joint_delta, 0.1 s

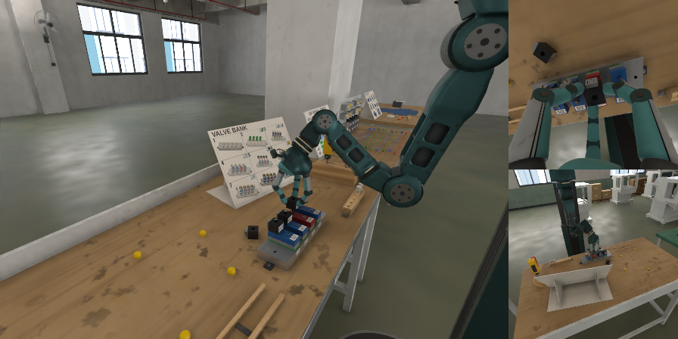R joints -18 5 126 22 -96 154, 395 148 116, 1 0 -100, -60 -80 -1, 33, tips 0 -25 152, 21 12 152, -21 12 152. Torso joints 750. Base. Camera 12 731 493, 63 -68 -38, -73 -68 1

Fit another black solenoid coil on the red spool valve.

R500495493500511496485t500514494i488489493m513486493 B500500500
